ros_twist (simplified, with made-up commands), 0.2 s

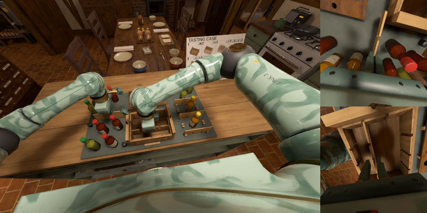R 333 4 94, 0 -1 -100, 100 0 0, 18. L 451 198 85, -1 0 -100, -100 0 1, 3. Base. Camera 110 -11 574, 57 -9 -82, -16 -99 0

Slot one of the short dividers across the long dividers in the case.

right_twist: {linear: {x: 0.049, y: -0.080, z: 0.166}, angular: {x: 0.00, y: 0.00, z: 0.00}}
right_gripper: {position: 0.018}
left_twist: {linear: {x: -0.015, y: -0.043, z: 0.210}, angular: {x: 0.00, y: 0.00, z: 0.00}}
left_gripper: {position: 0.000}
cmd_vel: {linear: {x: 0.000, y: 0.000}, angular: {z: 0.00}}
